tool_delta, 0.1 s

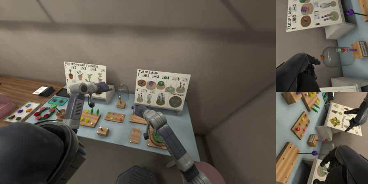R 33 572 365, 24 78 57, -91 -2 41, 20, tips 15 23 124, 15 71 125, 7 43 74, -10 40 65, -21 39 59. L -268 517 524, -27 77 58, -91 0 -42, 72, tips 15 12 123, 16 -105 124, 6 -44 75, -10 -40 66, -22 -39 60. Base. Camera 1572, 0 71 71, 100 0 0

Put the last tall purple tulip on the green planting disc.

R492545525477501471499t500500500i500500500m500500500r500500500l500500500 L500500500500500500499t500500500i500500500m500500500r500500500l501500500 B500500500
